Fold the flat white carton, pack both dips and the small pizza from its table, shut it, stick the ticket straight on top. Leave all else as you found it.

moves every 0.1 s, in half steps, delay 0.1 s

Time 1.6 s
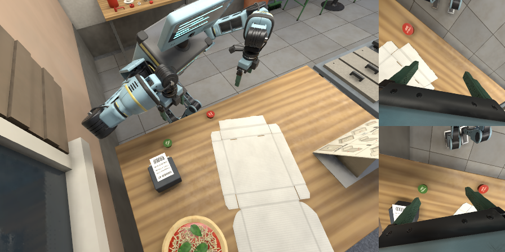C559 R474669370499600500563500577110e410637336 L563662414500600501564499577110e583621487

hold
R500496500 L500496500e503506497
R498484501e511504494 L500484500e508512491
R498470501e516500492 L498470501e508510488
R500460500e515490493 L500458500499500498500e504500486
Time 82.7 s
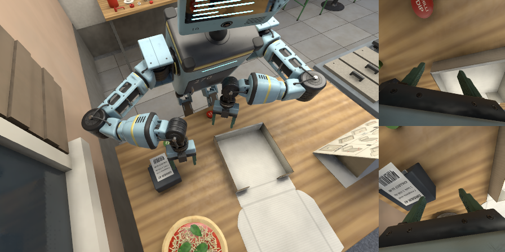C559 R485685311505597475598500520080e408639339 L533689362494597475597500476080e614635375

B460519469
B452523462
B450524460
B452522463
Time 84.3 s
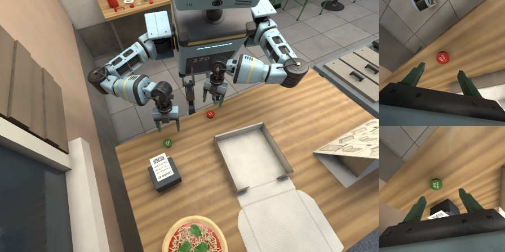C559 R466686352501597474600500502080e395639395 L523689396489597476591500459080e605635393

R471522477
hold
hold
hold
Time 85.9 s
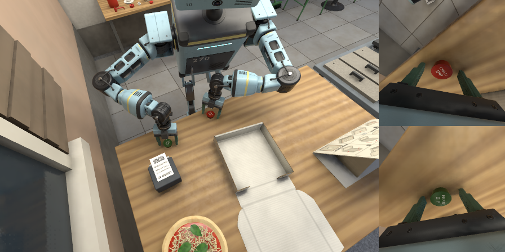C559 R463710347501597474600500502075e396647397 L522710391489597476591500459075e604647395

hold
hold
R500500500
hold
R500500500500500500493 L500500500500500500493
R500500500500500500504 L500500500500500500504
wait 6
L500500497
hold
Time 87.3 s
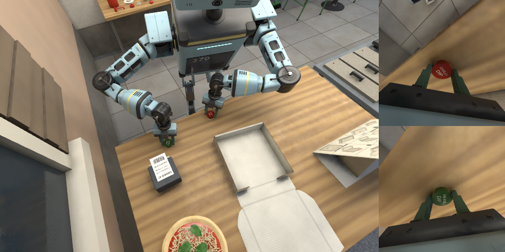C559 R463710347501597474600500502047e396647397 L522710391490597476591500459046e604647395

hold
hold
R510464500 L507464496
R524430498e509476480 L517430489500498500500
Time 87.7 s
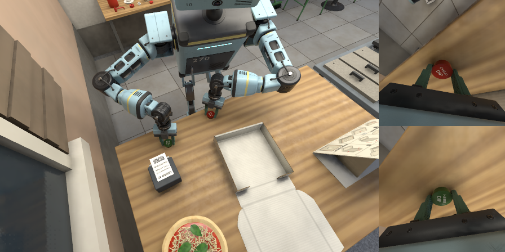C559 R463707347501597474600500502047e396647397 L522707390490597476591500459046e605645395

R553432495500496500500 L541434474500486500500
R580456494501490502500 L562458459500474500500
R605474492501488502500 L577472449500470500500
R615480491500488500500 L584478444500468500500e566480526
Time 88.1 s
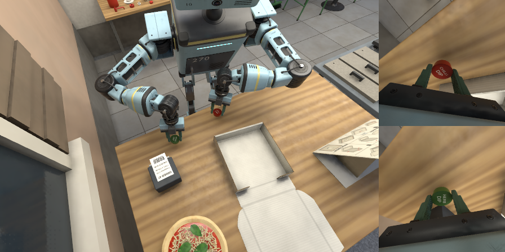C559 R479696346502597475600500508047e407646386 L535696382493597475597500474046e616639397

R617482491499488498500 L587482442500468500500e565478529
R617482491499488498500 L588484440500468500500e558478530
R616484490500486500500 L588484443500468500500
R616484490500486500500e604494456 L588482443500468500500
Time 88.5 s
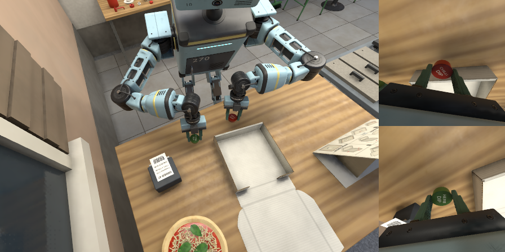C559 R504692344504597475598500517047e428649374 L554692370499597474600500498046e629634404

R617482491500488500500 L587482442500470500500
R616482493499488498500 L587482442499470498500
R616484493499488498500 L588484443499468498500
R607484492499488498500 L580484447500470500500
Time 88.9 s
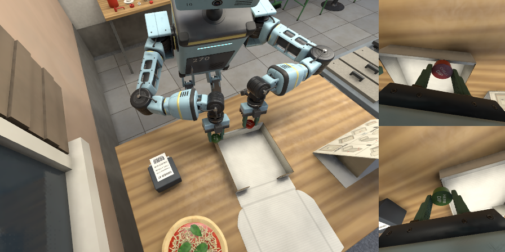C559 R529689342507597475597500526047e451647367 L573689358506597475598500521046e637632410

R569488495 L550490466500482500500
hold
hold
hold
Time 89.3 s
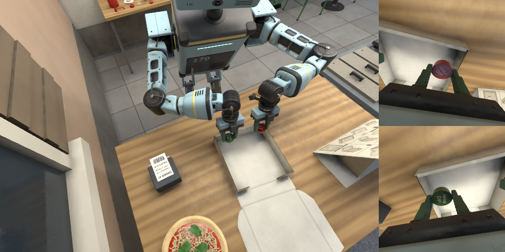C559 R538687341508597475596500529047e460646367 L579688354508597475596500529046e638632412

L500500500
hold
hold
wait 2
R499500498
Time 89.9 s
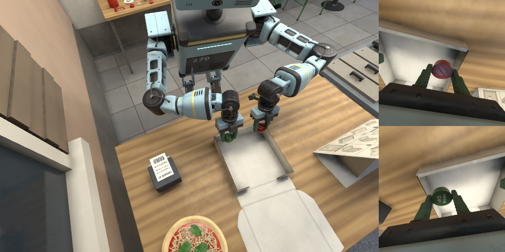C559 R538687341508597475596500529047e459646367 L579688354508597475596500529046e638632411

hold
hold
hold
R501538502500500500505e500512503 L503540500500500500505e501514502
R501576502e499530508 L507578502e501532504
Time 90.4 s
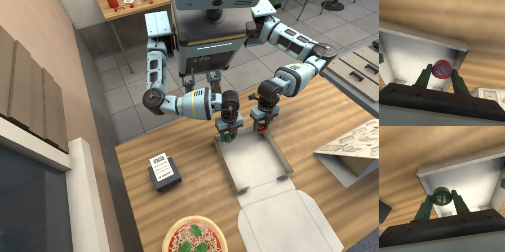C559 R538690341508597475596500529047e459647367 L579690354508597475596500529046e638633412

R500588500e499540511 L507588502e499540506
R499572498500500500500e498534510 L504572499e498534504
R494552502 L503552503
R491532502 L505532506
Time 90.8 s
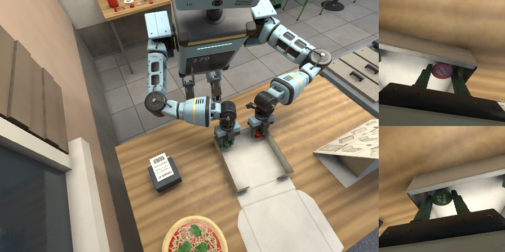C559 R538706341507597475596500529047e459654369 L580707354508597476596500529046e638640412

R491516502 L506516508
R494510502500500500510 L505508506500500500510
R497504503500500500507 L503502503500500500507
hold
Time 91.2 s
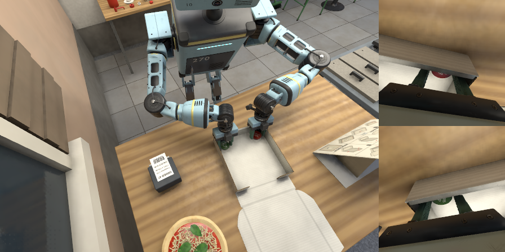C559 R536708342508597475596500529053e457655370 L581709355508597475596500529055e639641413

hold
hold
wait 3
R500480500 L499480498
R504456499 L496456498
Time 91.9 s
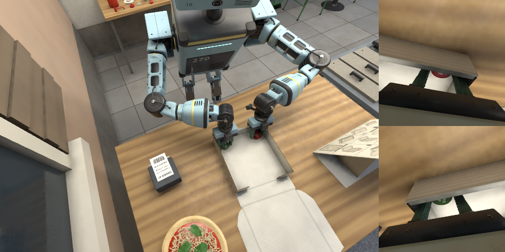C559 R536707342507597475596500529053e457655370 L581707355508597475596500529053e639641413

R510430500 L491430495
R514416501 L488418492e497456490
R503418500 L491420486
R486430501500500500506e490460490 L495434481500504497494
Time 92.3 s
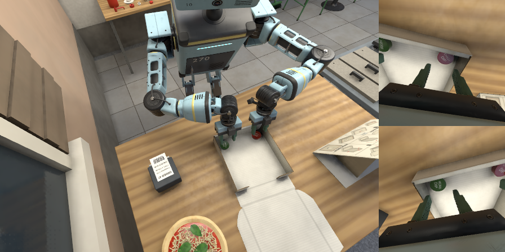C559 R538691342508597475596500529054e459648367 L580691353508597475596500529053e638633412

R454450504501502502500 L499458464493520479500
R425464510503504500500 L502474446485538463500
R401476515503504500500 L505490437482546453500
R392480517503504500500 L505496431481548451500
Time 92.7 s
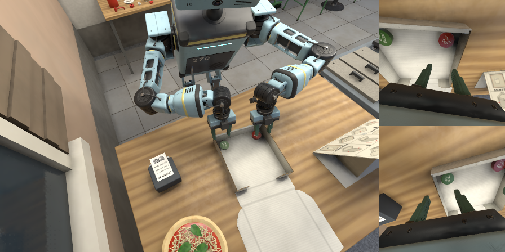C559 R523682344507597476596500527060e446644367 L580685343522591464598479507047e632628406

R390484518503504500500e398492524 L506498428481548451500e463482474
R390486518504504502500e398488530 L504498427481550451500e465482480
R387484518504506502500e400486539 L501496426481550451500e469486481
R387484518e400486549 L500496428482548453500e473492483
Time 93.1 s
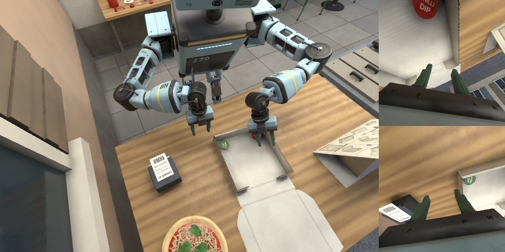C559 R500678347506597478597500524060e423642374 L581684327535574442580445478047e624624401

R387484518501504502500e402484554 L500496428482548453500e475494489
R389484519503504500500e406482562 L497498427480550454500e477496491
R389484519504504502500e408478571 L496498429479550453500
R397486517504504502500 L496496429481550451500
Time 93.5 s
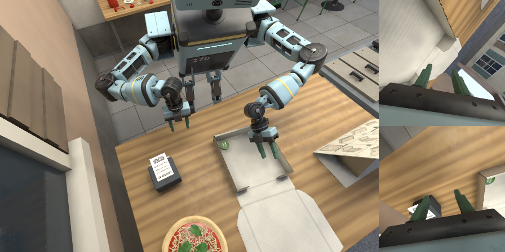C559 R475675351505598479598500521060e402638387 L581683312532552421545418464047e619623398

R436490511 L494496430482550453500
R477496503 L493498435483546457500
R499500498 L497502461488530473500
hold
